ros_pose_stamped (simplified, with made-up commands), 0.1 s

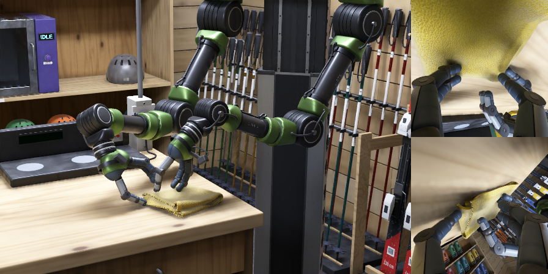R 624 -278 938, -32 68 -66, -84 12 53, 65, tips 0 -41 146, 12 41 146, -12 41 146. L 588 -232 940, 11 -33 -94, 91 -34 22, 66, tips 0 43 146, 12 -40 147, -12 -41 147. Camera 2268 363 1561, -93 -27 -26, -28 96 0
right_pose: {position: {x: 0.6236, y: -0.2777, z: 0.9377}, orientation: {x: -0.524, y: 0.744, z: 0.408, w: 0.071}}
right_gripper: {position: 0.0650}
right_thumb: {thumb_x: 0.0000, thumb_y: -0.0413, thumb_z: 0.1457}
right_index: {index_x: 0.0115, index_y: 0.0407, index_z: 0.1462}
right_middle: {middle_x: -0.0115, middle_y: 0.0408, middle_z: 0.1464}
left_pose: {position: {x: 0.5875, y: -0.2324, z: 0.9401}, orientation: {x: 0.816, y: 0.550, z: -0.049, w: 0.171}}
left_gripper: {position: 0.0659}
left_thumb: {thumb_x: 0.0000, thumb_y: 0.0426, thumb_z: 0.1459}
left_index: {index_x: 0.0115, index_y: -0.0400, index_z: 0.1468}
left_middle: {middle_x: -0.0115, middle_y: -0.0409, middle_z: 0.1468}

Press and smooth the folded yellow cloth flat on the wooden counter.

right_pose: {position: {x: 0.6224, y: -0.2768, z: 0.9355}, orientation: {x: -0.522, y: 0.744, z: 0.412, w: 0.067}}
right_gripper: {position: 0.0672}
right_thumb: {thumb_x: 0.0000, thumb_y: -0.0433, thumb_z: 0.1456}
right_index: {index_x: 0.0115, index_y: 0.0410, index_z: 0.1462}
right_middle: {middle_x: -0.0115, middle_y: 0.0413, middle_z: 0.1463}
left_pose: {position: {x: 0.5893, y: -0.2335, z: 0.9338}, orientation: {x: 0.811, y: 0.566, z: -0.097, w: 0.108}}
left_gripper: {position: 0.0665}
left_thumb: {thumb_x: 0.0000, thumb_y: 0.0423, thumb_z: 0.1454}
left_index: {index_x: 0.0115, index_y: -0.0406, index_z: 0.1469}
left_middle: {middle_x: -0.0115, middle_y: -0.0406, middle_z: 0.1467}
